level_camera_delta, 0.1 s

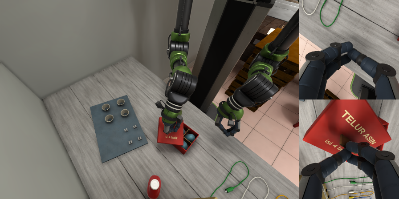R 103 565 259, 17 98 -6, 68 -7 72, 0, tips 0 -5 143, 12 4 145, -12 2 144. L 340 568 247, 19 91 -36, -86 33 39, 0, tips 0 6 145, 12 -3 146, -12 -3 146. Base. Camera 702, 0 80 60, 100 0 0

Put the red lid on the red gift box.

R505496499500503500500t500504498i500497498m500498499 L500500500500500500501t500498499i500502499m500501499 B500500500
